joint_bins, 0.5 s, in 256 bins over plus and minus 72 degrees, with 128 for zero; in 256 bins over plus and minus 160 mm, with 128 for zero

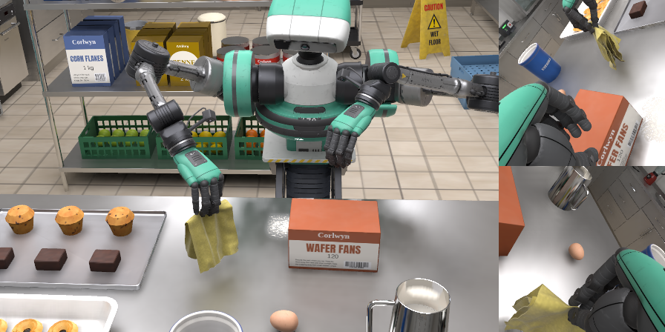R joints -40 133 48 83 139 -46 -31, 615 -210 167, 8 8 -99, 69 72 11, 0, tips 15 37 125, 21 50 125, 4 49 125, -13 47 121, -28 49 109. L joints 109 57 -74 124 88 -67 29, 448 67 200, 10 -10 -99, -73 67 -14, 20, tips 15 -29 124, 21 -64 125, 4 -65 126, -13 -64 122, -27 -67 109. Torso joints 219. Camera 1702 -12 872, -87 -9 -48, -8 100 -4

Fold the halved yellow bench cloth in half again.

140 139 108 139 101 159 186 0 128 128 128 128 128 128 128 128 128 128 128 128 128 128 128 128 128 128 128 128 128 128 53 128 128 128 128 128 128 128 128 128 128 128 128 128 128 128 129
